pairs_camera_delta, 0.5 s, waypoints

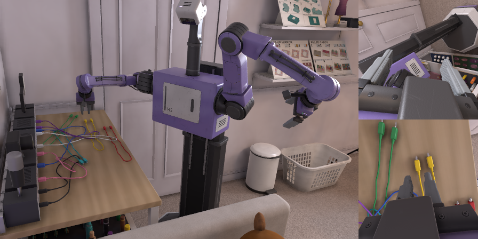R -528 -46 1712, -19 71 68, 93 -8 35, 25. L 419 -24 1161, -22 36 91, -24 88 -41, 94. Base. Camera 675, 5 -93 -36

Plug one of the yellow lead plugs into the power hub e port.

R: position x=-14 y=+43 z=+44 rotation rx=+0.4 ry=+0.3 rz=+0.0 | L: position x=+0 y=+0 z=+0 | base forward=+0 left=+0 turn_left=+0.0
